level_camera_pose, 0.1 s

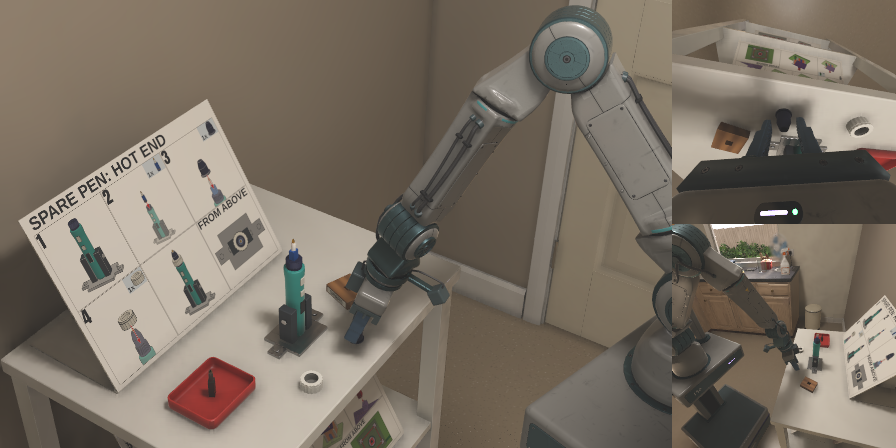R 36 1121 1238, -32 94 11, -31 1 -95, 35. Camera 1151, 0 60 80, 100 0 0
R509780560468594511469501405035

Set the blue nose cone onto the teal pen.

R509783560468594511469501405035
